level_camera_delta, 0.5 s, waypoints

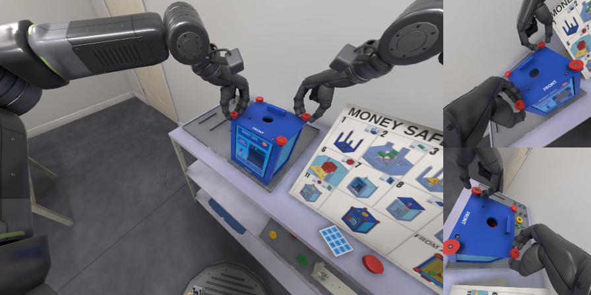R 226 244 348, 2 100 -2, -36 2 93, 26, tips 15 26 124, 24 67 125, 6 67 125, -10 41 65, -21 40 58. L 27 248 371, 1 100 -1, -75 0 -66, 26, tips 15 -26 124, 24 -67 125, 6 -67 125, -10 -40 65, -22 -39 58. Base. Head 12 38. Camera 470, -2 73 68, 100 3 0

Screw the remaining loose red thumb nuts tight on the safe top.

R501500501498378502501t500500500i499500500m500500500r500500502l500499502 L500500501499378501500t500500500i500500500m500500500r500500500l501500502 B500500500
